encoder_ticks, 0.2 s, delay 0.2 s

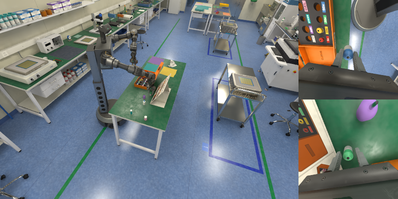R joints 78 24 -118 56 -57 8 65, 607 -324 38, 0 0 -100, -88 48 0, 43. L joints 103 10 -119 120 -60 -1 -113, 411 99 204, 0 0 -100, -78 62 0, 29. Torso joints 847. Base. Camera 287 -1807 1377, 15 71 -69, 99 -15 5
2938,2325,707,2684,1402,2141,2790,43,3226,2164,691,3412,1363,2038,767,29,847,0,0,2048

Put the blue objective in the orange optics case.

2939,2325,707,2685,1402,2141,2790,43,3168,2030,703,3225,1360,2069,796,26,846,0,0,2048
